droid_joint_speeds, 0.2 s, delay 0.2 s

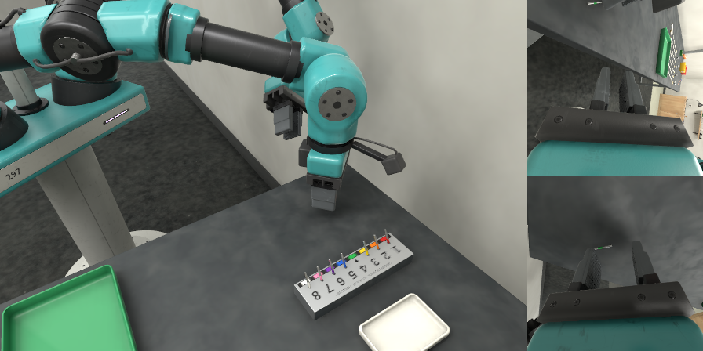R joints -24 82 34 -20 73 17, 805 81 38, 1 -1 -100, 25 -97 2, 46. L joints 9 46 94 71 39 -79, 672 170 74, 43 -75 -50, -33 -65 69, 17. Camera 995 -351 467, -46 62 -64, 83 56 -6

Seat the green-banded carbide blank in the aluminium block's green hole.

[0.00, 0.04, -0.11, 0.02, 0.09, 1.95, 0.82, 0.00, 0.00, 0.00, 0.00, 0.00, 0.00, 0.82]
